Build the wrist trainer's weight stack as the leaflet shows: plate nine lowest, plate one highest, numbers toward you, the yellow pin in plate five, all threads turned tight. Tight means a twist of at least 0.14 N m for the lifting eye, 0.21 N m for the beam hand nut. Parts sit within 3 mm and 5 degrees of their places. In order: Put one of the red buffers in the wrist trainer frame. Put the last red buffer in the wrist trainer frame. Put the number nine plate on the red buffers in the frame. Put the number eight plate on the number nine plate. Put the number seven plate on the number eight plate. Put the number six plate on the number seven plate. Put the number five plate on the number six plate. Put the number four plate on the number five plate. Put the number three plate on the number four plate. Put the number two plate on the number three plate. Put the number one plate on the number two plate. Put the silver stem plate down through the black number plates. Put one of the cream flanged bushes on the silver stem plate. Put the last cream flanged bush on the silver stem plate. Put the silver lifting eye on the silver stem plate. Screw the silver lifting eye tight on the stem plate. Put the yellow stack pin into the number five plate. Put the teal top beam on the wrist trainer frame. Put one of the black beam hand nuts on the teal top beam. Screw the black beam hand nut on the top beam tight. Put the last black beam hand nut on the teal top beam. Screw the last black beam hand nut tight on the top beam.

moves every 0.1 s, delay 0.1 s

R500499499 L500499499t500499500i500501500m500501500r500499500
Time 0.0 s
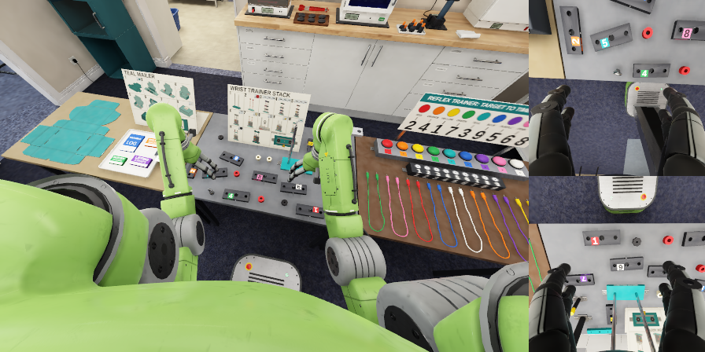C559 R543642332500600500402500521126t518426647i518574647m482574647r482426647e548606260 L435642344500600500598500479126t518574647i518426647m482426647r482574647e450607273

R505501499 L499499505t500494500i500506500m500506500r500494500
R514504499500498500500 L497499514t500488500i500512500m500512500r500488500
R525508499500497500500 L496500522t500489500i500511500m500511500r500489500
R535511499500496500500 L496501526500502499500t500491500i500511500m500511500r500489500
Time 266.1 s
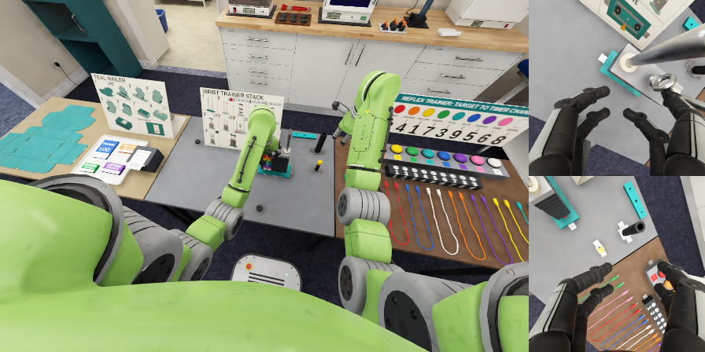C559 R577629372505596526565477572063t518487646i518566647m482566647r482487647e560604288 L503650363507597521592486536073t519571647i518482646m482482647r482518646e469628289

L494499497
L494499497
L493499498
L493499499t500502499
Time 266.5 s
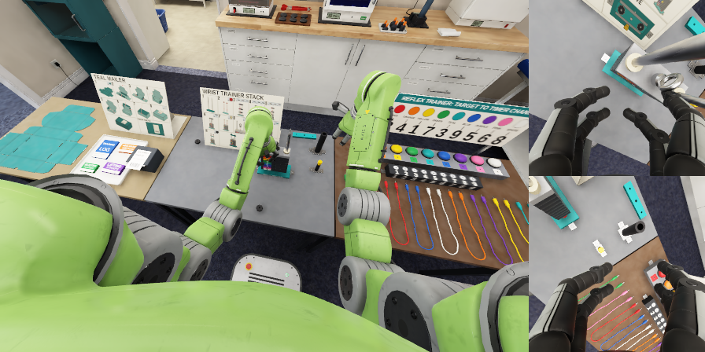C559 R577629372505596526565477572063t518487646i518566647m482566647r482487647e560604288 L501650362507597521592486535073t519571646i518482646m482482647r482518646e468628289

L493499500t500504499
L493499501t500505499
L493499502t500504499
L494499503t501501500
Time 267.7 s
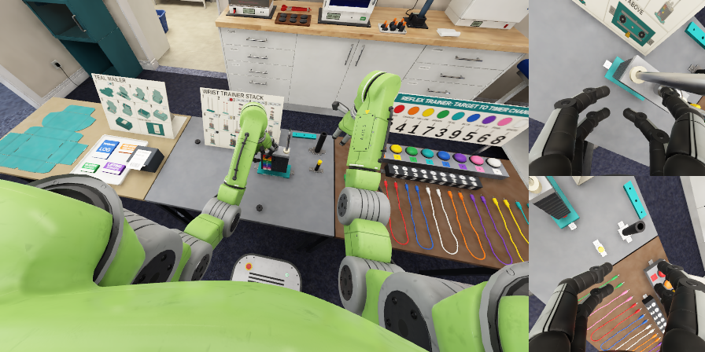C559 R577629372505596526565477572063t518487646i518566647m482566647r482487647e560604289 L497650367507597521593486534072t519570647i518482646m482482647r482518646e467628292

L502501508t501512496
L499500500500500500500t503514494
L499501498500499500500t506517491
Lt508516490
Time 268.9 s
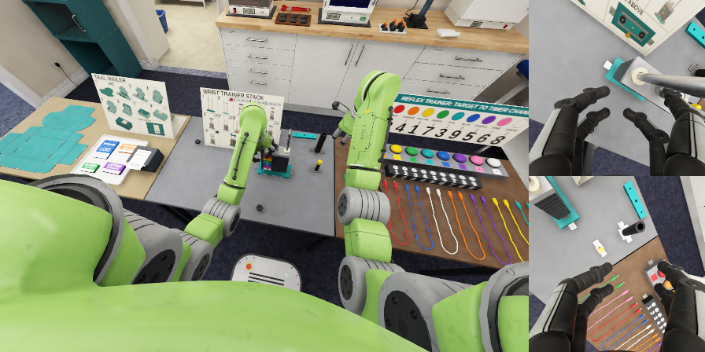C559 R577629372505596526565477572063t518487646i518566647m482566647r482487647e560604289 L497650368507597522593485535073t516571648i518482646m482482647r482518646e468627293

L505501507500483500500t501502499
L509502504500476500500t508508496
L514503502499469500500t511511493
L517503503499463500500t511510494
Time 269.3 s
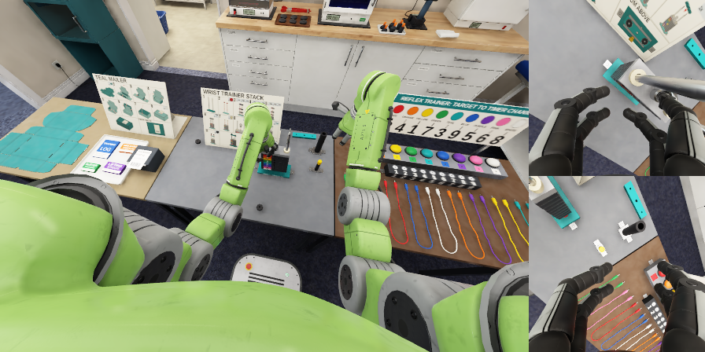C559 R578628373505596526565477572063t518487646i518566647m482566647r482487647e561604291 L501650368504597525581483556068t510567648i518482646m482482647r482518646e470627293

L518502506499461501500t511513493
L516502509498464501500t511522490
L511503512498471501500t511527489
L506503514497478501500t510527490
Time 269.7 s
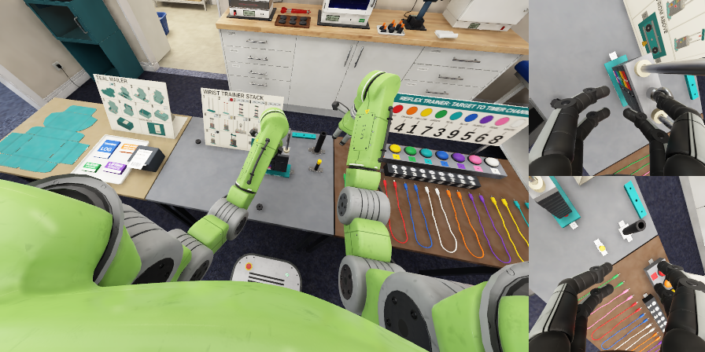C559 R577628373505596527565477572063t518487646i518566647m482566647r482487647e560604292 L507650366497596526555480581062t512560648i518482646m482482647r482518646e473626293

L501502516496485502500t510527490
L498502517t510527490
L499503516t510527490
L501503515
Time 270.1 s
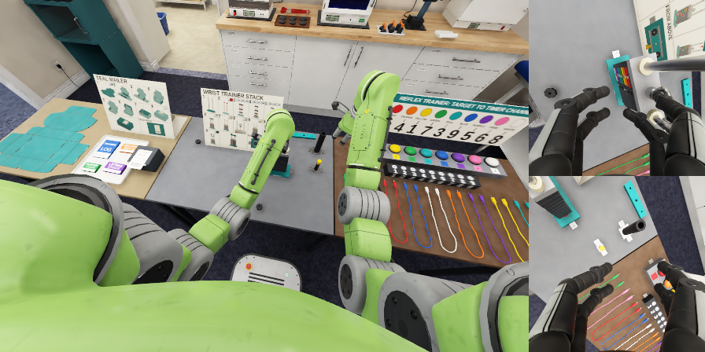C559 R577628373505596527565477572063t518487646i518566647m482566647r482487647e560604292 L508650365495596527546479586061t512559648i518482646m482482647r482518646e474625293

L503503514t511527490
L504503513
L505503512t511527490
L505503511t511526490
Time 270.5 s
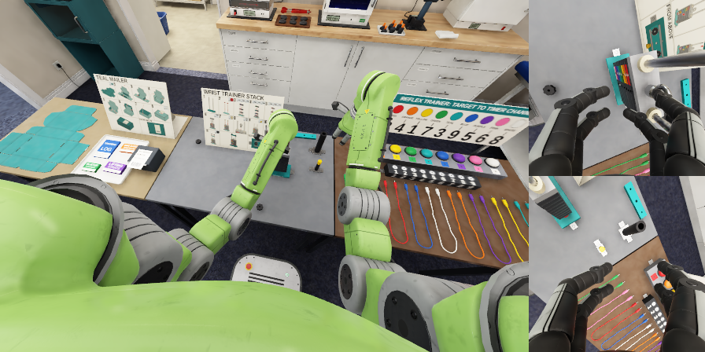C559 R578628373505596527565477572063t518487646i518566647m482566647r482487647e561604292 L511650364494596526544479587060t515558649i518482646m482482647r482518646e476625292

L504503512t511526490
Lt511526489
Lt508526490
Lt505526490
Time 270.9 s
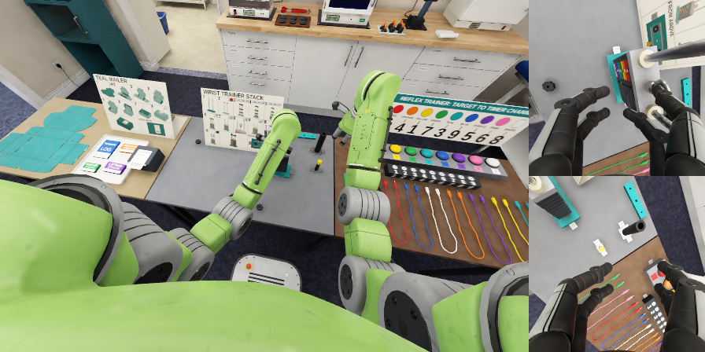C559 R577628373505596527565477572063t518487646i518566647m482566647r482487647e560604291 L512650364494596526543479588058t522556649i518482646m482482647r482518646e476624292

Lt501527491
L497503513496499502500t497527491
L495503514496504502500t494527491
L493502517496510502500t493527491
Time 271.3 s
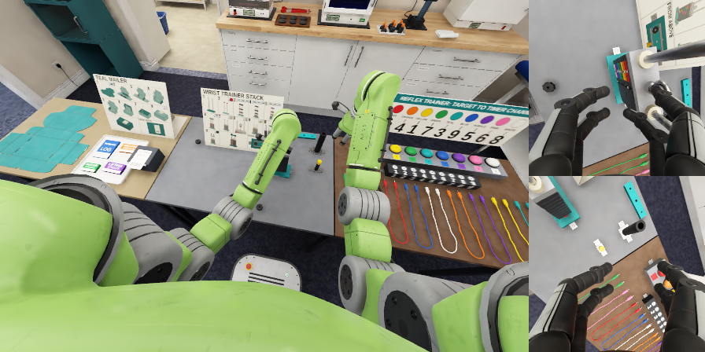C559 R577628373505596527565477572063t518487646i518566647m482566647r482487647e560604291 L511650364493596526545479587057t518556649i518482646m482482647r482518646e476624292

L492502519495517502500t495527491
L492503520495523502500t499527492
L492504521495525502500t506527492
L493504522496525502500t509527493
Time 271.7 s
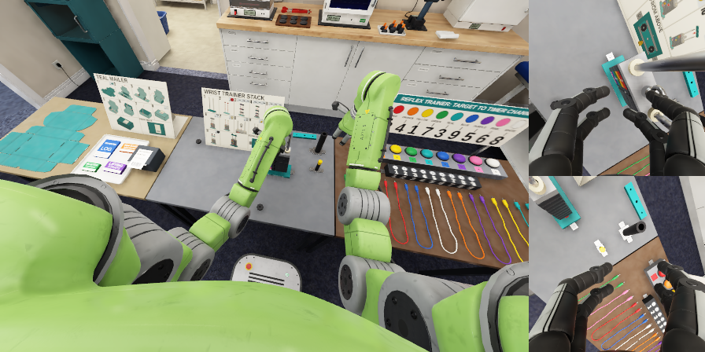C559 R578628373505596527565476572063t518487646i518566647m482566647r482487647e561604291 L508649367498596527566481573051t513549648i518482646m482482647r482518646e475625294

L493503522496525502500t509527493
L495501519496525502500t510526492
L493499509497520502500t504509497
L493497501499514501500t498498503
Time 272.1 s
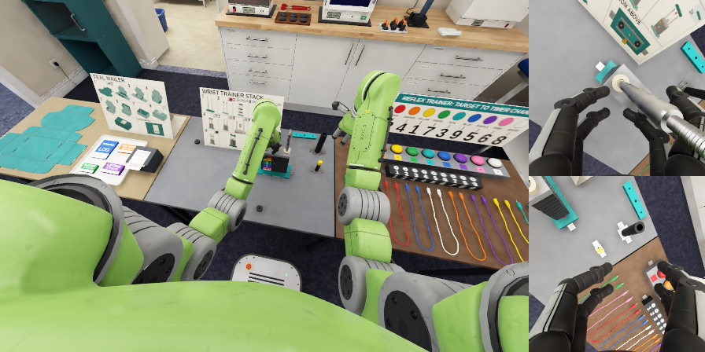C560 R577629371505597526565477572063t518487646i518566647m482566647r482487647e560604287 L504650371504597522587486547078t524576641i518482646m482482647r482517646e472624294

L495497498500507500500t494495505
L497498498t495495504r500501501
L499500500500500500500t497497502
Lt499498501
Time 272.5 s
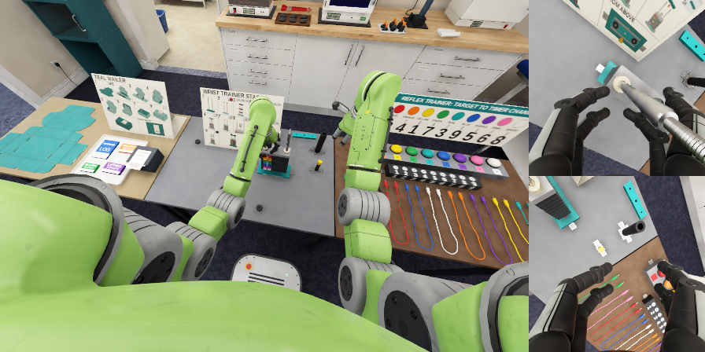C559 R577628372505596526565477572063t518487646i518566647m482566647r482487647e561604288 L503649373506598521591486539074t519572646i518482646m482482647r482519647e471624297

L500500500r500499500
hold
L499500496500502500500
L499501494500503500500
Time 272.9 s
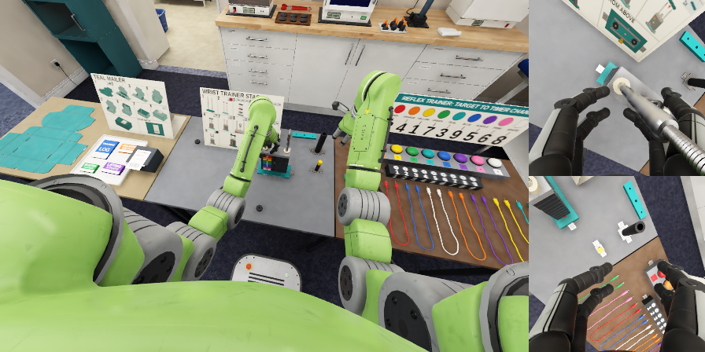C559 R577629371505596526565477572063t518487646i518566647m482566647r482487647e560604287 L502650372506598521591486538073t519571646i518482646m482482647r482518647e471624296

L499502493500503500500
L500501494
L502501493t499503500
L502501492t497504500
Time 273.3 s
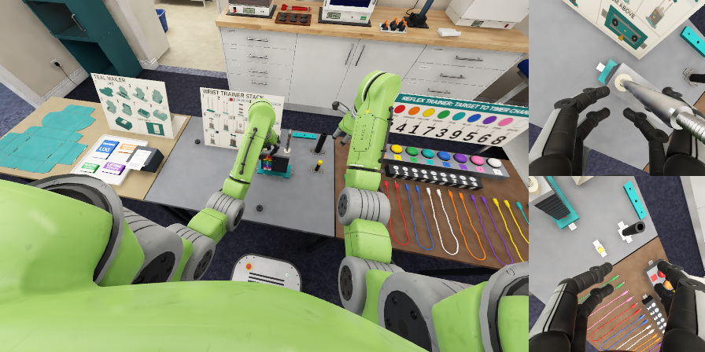C559 R577629371505596526565477572063t518487646i518566647m482566647r482487647e560604288 L503650370506598521592486536074t519572646i518482646m482482647r482518647e471625295

L503501491t496503500
L503501492t496502500
L502501492t498499500
L502501493t500495501
